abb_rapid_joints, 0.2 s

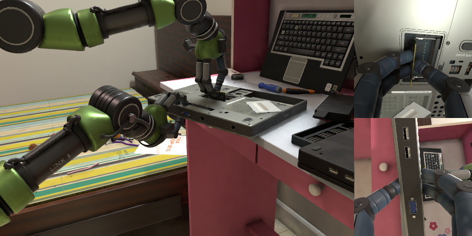R joints -22 27 82 11 -59 -14, 763 113 17, 82 58 1, -1 0 100, 17, tips 0 -17 144, 12 16 145, -12 16 145. L joints -10 70 31 -24 -61 -146, 869 132 47, 10 4 -99, 93 34 10, 0, tips 0 8 146, 12 -8 147, -12 -8 147. Torso joints 338. Camera 473 -572 258, 36 87 -33, 92 -39 -5
T_ROB_R: MoveAbsJ [-22.4,26.6,82.4,11.4,-59.3,-14.2], vmax, fine, tool0;
T_ROB_R: g_MoveTo 16.7;
T_ROB_R: Set_thumb [0.0,-17.5,143.9];
T_ROB_R: Set_index [11.5,16.3,144.7];
T_ROB_R: Set_middle [-11.5,16.3,144.7];
T_ROB_L: MoveAbsJ [-9.8,69.9,31.1,-24.1,-61.3,-146.2], vmax, fine, tool0;
T_ROB_L: g_MoveTo 0.0;
T_ROB_L: Set_thumb [0.0,7.5,146.0];
T_ROB_L: Set_index [11.5,-7.5,146.9];
T_ROB_L: Set_middle [-11.5,-7.7,146.9];
Set_torso [337.5];

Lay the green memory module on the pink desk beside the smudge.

T_ROB_R: MoveAbsJ [-22.4,26.6,82.4,11.3,-59.6,-14.2], vmax, fine, tool0;
T_ROB_R: g_MoveTo 2.0;
T_ROB_R: Set_thumb [0.0,8.5,131.0];
T_ROB_R: Set_index [11.5,-8.4,132.9];
T_ROB_R: Set_middle [-11.5,-6.4,133.9];
T_ROB_L: MoveAbsJ [-9.8,70.3,32.0,-23.8,-62.4,-146.8], vmax, fine, tool0;
T_ROB_L: Set_thumb [0.0,1.4,143.0];
T_ROB_L: Set_index [11.5,-1.6,144.6];
T_ROB_L: Set_middle [-11.5,-1.8,144.6];
